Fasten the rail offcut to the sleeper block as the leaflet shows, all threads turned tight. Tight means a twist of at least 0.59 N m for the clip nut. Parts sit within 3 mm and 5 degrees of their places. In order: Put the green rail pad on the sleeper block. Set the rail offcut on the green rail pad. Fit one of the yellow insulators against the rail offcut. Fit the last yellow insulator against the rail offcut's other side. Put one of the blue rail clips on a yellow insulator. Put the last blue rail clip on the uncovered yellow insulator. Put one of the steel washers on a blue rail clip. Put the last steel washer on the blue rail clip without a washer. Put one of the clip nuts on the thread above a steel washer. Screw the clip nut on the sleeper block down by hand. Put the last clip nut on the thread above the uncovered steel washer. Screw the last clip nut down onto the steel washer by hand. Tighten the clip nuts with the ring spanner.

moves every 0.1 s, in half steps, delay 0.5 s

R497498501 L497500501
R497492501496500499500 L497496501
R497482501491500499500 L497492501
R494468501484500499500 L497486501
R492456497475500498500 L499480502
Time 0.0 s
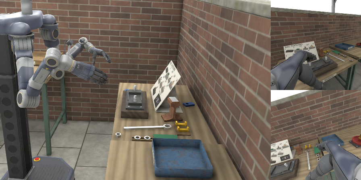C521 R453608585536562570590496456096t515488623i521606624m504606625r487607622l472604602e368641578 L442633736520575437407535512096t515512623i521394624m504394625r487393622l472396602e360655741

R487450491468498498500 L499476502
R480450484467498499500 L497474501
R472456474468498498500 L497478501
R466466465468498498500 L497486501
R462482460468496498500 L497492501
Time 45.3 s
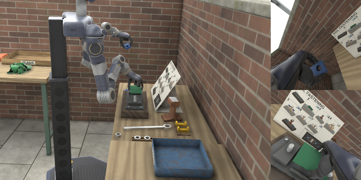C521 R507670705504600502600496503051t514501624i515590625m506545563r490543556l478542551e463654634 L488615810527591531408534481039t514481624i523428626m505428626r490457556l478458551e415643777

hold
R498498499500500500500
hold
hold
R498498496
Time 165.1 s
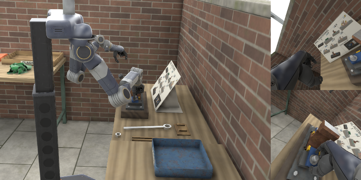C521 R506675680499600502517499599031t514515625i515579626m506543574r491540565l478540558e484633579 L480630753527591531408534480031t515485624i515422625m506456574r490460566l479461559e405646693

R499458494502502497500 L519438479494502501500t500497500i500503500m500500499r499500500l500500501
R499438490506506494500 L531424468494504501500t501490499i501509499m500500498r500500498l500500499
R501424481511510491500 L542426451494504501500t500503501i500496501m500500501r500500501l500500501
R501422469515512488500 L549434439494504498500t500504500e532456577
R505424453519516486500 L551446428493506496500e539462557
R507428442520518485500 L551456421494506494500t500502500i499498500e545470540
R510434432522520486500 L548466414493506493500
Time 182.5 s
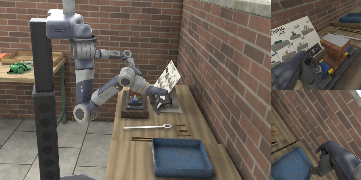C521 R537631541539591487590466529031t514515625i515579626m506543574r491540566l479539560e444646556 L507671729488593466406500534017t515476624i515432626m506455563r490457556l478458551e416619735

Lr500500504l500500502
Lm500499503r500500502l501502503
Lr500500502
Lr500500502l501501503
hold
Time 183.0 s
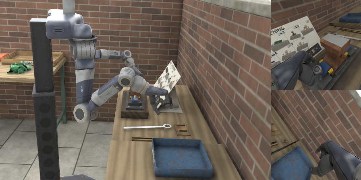C521 R537631541539591487590466529031t514515625i515579626m506543574r491540566l479539560e444646556 L507671729488593466406500534026t515482624i515425626m506457570r490459560l478459554e416619734

L497500498501500498500r500501501
L497498498509498497500
L498498496521496495500
L496496495526494493500
L496496492527494492500e468500498
L496498492528494490500
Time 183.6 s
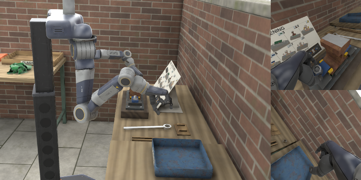C521 R537631541539591487590466529031t514515625i515579626m506543574r491540566l479539560e444646556 L507671729488593466406501534027t515482624i515425626m506456574r490459566l479461559e416619734

L494498494527494492500
L492498497522494493500
L491498499515496496500
L493498500
hold
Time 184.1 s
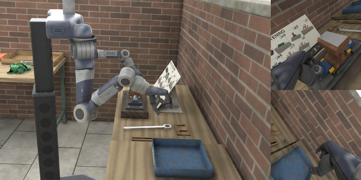C521 R537630541539591487590466529031t514515625i515579626m506543574r491540566l479539560e444646556 L506670729495599486404500530027t515482624i515424626m506456574r490460566l479461560e408620733

hold
hold
hold
L477500487
L458500476
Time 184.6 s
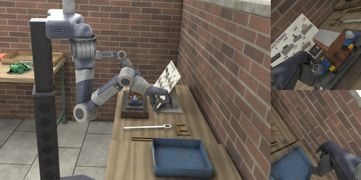C521 R537631541539591487590466529031t514515625i515579626m506543574r491540566l479539560e444646556 L505670729500600500403500526027t515482624i515424626m506456574r490460566l479461560e404621732

L454498486e458504486
L459498506i501506499e466496494
L473500530i500507499e482494502
L490500544i500507499e499492509
L513500549503498499500e519488515
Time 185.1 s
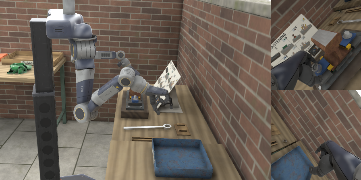C521 R538631541539591487590466529031t514515625i515579626m506543574r491540566l479539560e444646556 L502670728500600500403500526029t515482624i514421626m506456574r490460566l479461560e402621731

L532500538i498498500
L539504510i497493501
L534504485i497490502
L518502459i498486502
L501502445i499486502
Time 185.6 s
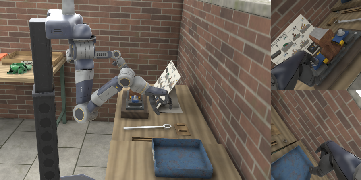C521 R537630540539591487590466529031t514515625i515579626m506543574r491540566l479539560e444646556 L496670733500600500404500526022t515482624i517433624m506456574r490460566l479461560e396621731

L481502442i500491501
L466498468i501502500
L462498499i502505500
L467500524i502508500e477492502
L486502542i501510500
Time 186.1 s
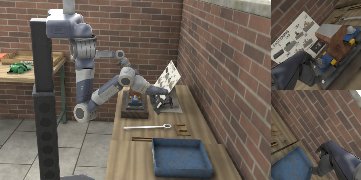C521 R538630542539591487590466529031t514515625i515579626m506543574r491540566l479539560e444646556 L503671733500600501403500525029t515482624i513420625m507456574r490460566l479461560e401620732

L507502551i499510499
L526502547i496507499
L541502540i494501499
L539506500i496491501
L526504469i497486502
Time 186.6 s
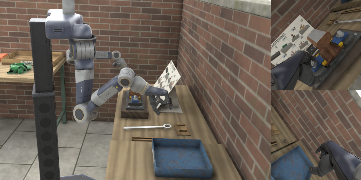C521 R537631540539591487590466529031t514515625i515579626m506543574r491540566l479539560e444646556 L496671728500600500404500527029t515482624i518419626m506456574r490460566l479461560e395622729

L506502448i497483503
L489502437i497480503e488508489
L478504437i497478503
L473504441i498480501
L476506457i499483500
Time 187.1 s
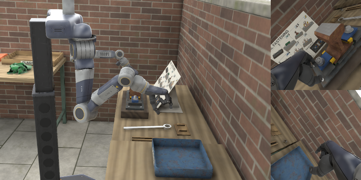C521 R538630542539591487590466529031t514515625i515579626m506543574r491540566l479539560e445646556 L502671735500600501403500525019t515482624i516439622m507456574r490460566l479461560e401620732

L487506477i500485500
L512504518i499480501
L531506533i500482500
L544506525i498479500
L548508501i497475500
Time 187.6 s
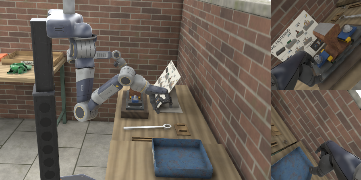C521 R537630542539591487589466529031t514515625i515579626m506543574r491540566l479539560e445646557 L496671733500600502402500522024t515482624i514430625m507456574r490460566l479461560e395621730

L535508466i498475500
L513502448e507504500
L487494455i501509501
L470494470i502516501
L464500493i501515500
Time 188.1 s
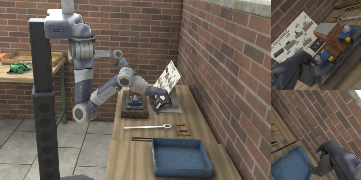C521 R537630541539591487590466529031t514515625i515579626m506543574r491540566l479539560e444646556 L501672735500600500403500525030t515482624i513418625m507456574r490460566l479461560e400620732

L467502516
L481502535i500507500
L498502547i499506500
L517502550i498504500
L535502541i497496500
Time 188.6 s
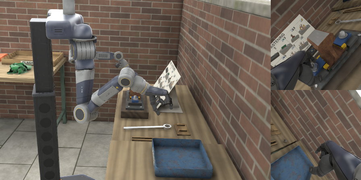C521 R537630540539591487590466529031t514515625i515579626m506543574r491540566l479539560e444646556 L498672726500600501403500526030t515482624i515419626m506456574r490460566l479461560e397622729

L540506508i497489501
L533506479i497485502e526496508
L514504454i497483502
L495500439i498485501
L477500448i500496500
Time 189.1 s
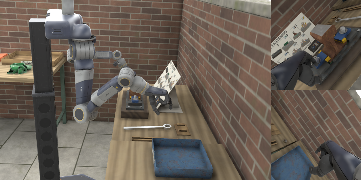C521 R537630540539591487589466529031t514515625i515579626m506543574r491540566l479539560e445646556 L497672734500600501404500526021t515482624i517437624m506456574r490460566l479461560e396621730

L463498480i501502500
L464498510i502504500
L474500531i502507500
L496502545i501510500
L514500551i499509499
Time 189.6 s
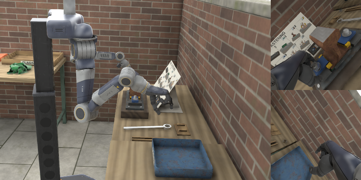C521 R538631541538591487590466529031t514515625i515579626m506543574r491540566l479539560e444646556 L502673727500600500403500526031t515482624i513416625m507456574r490460566l479461560e400621731

L529502546i495506499
L540500541i493503499e536486522
L541494547i491498500
L537484552i491491501
L534468550i489486501
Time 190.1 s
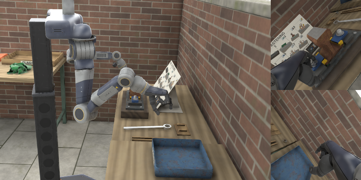C521 R537631540539591487590466529031t514515625i515579626m506543574r491540566l479539560e444646556 L496672729500600499404500529027t515482624i521423626m506456574r490460566l479461560e395622729

L534456542i488484501
L536460525i486484500
L520490485i494496499
L509498472i501502500
Li502505500
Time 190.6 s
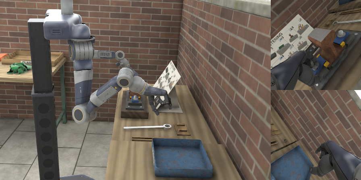C521 R536630539539591487589466529031t514515625i515579626m506543574r491540566l479539560e444646556 L500671728496600497405497531021t515482624i522435625m506456574r490460566l479461560e403619734

hold
hold
hold
hold
L501500503
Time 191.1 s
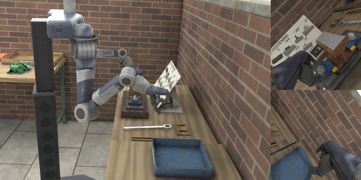C521 R538631541539591487590466529031t514515625i515579626m506543574r491540566l479539560e445646556 L506666729500600500403500526028t515482624i514423626m507456574r490460566l479461560e405618735

L501500503
hold
hold
hold
L496508495
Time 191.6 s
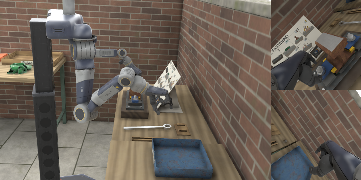C521 R538631541539591487590466529031t514515625i515579626m506543574r491540566l479539560e445646556 L506666729500600500403500526027t515482624i515424626m507456574r490460566l479461560e405618734

L493514488
L492518487
L491518489e494504494
L489516495
L487510501
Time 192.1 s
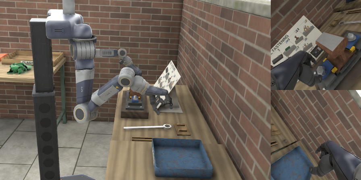C521 R537631541539591487590466529031t514515625i515579626m506543574r491540566l479539560e445646556 L507667729500600501403500526027t515482624i515424626m507456574r490460566l479461560e405618735

L473506497
L458500494
L458500508
L465500527i500505499
L483500544i500507499
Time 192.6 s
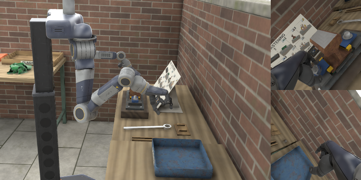C521 R537631541539591487590466529031t514515625i515579626m506543574r491540566l479539560e444646556 L504672727500600501403500526027t515482624i515424626m507456574r490460566l479461560e403620733

L505500554
L526500551i496505499
L540502534i495495501
L538506497i496490502e532494514
L526504469i497487502
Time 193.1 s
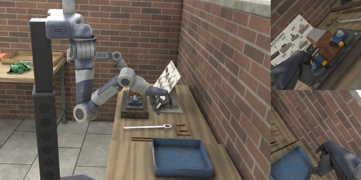C521 R537631540539591487590466529031t514515625i515579626m506543574r491540566l479539560e444646556 L496672728500600499404500528028t515482624i519423626m506456574r490460566l479461560e395621730

L504500452i498488501
L485498447i499492500
L470498465
L462500489i501504500
L466502515i502508500
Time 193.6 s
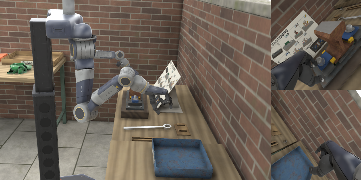C521 R538631542539591487590466529031t514515625i515579626m506543574r491540566l479539560e445646556 L502673735500600500403500526023t515482624i514431625m507456574r490460566l479461560e401619733

L477500538i502510500
L498500549i500512499
L516502554i497512499
L531502547i494511499e533484520
L538502540i492508499
